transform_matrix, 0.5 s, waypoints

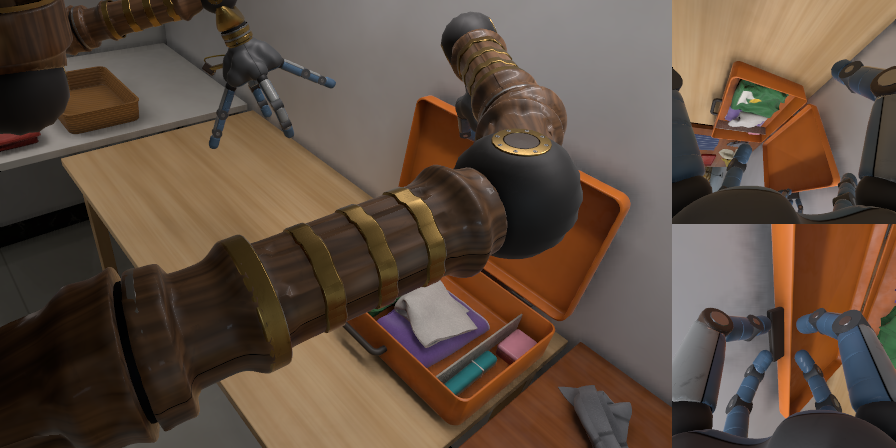R 885 276 403, 65 23 -73, -72 49 -49, 50, tips 0 -35 179, 35 0 179, 0 35 179, -36 0 179. L 498 569 317, 38 -18 -91, -5 98 -22, 150, tips 0 85 179, 146 0 158, 0 -85 179, -146 0 157. Base. Camera 248 -458 850, 30 73 -61, 94 -32 8
right matrix: -0.241 -0.724 0.646 0.885 -0.841 0.488 0.233 0.276 -0.485 -0.487 -0.727 0.403; gripper: 0.050; thumb: 0.000 -0.035 0.179; index: 0.035 0.000 0.179; middle: 0.000 0.035 0.179; ring: -0.036 0.000 0.179
left matrix: -0.923 -0.048 0.383 0.498 -0.126 0.975 -0.182 0.569 -0.365 -0.216 -0.906 0.317; gripper: 0.150; thumb: 0.000 0.085 0.179; index: 0.146 0.000 0.158; middle: 0.000 -0.085 0.179; ring: -0.146 0.000 0.157
base: 0.000 0.000 0.000

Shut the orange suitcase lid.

right matrix: -0.224 -0.713 0.665 0.854 -0.836 0.490 0.245 0.265 -0.500 -0.501 -0.706 0.402; gripper: 0.051; index: 0.036 0.000 0.179; middle: 0.000 0.036 0.179; ring: -0.034 0.002 0.178
left matrix: -0.923 -0.048 0.383 0.499 -0.126 0.975 -0.181 0.569 -0.364 -0.215 -0.906 0.317; ring: -0.145 0.000 0.157
